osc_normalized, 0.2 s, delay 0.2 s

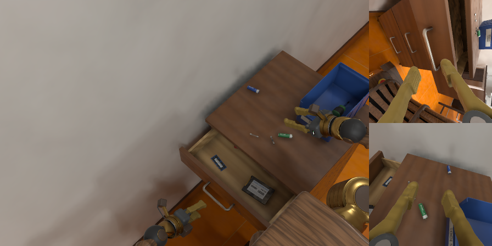R 342 -454 255, 86 6 -51, 5 -100 -3, 44. L 390 -43 90, 0 -83 -56, 0 -56 83, 38. Camera 35 233 1403, 41 -31 -85, -70 -71 -7

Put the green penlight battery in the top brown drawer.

[-0.037, -0.005, -0.154, -0.012, 0.054, 0.007, 0.10, 0.000, 0.000, 0.000, 0.000, 0.000, 0.000, 0.24]
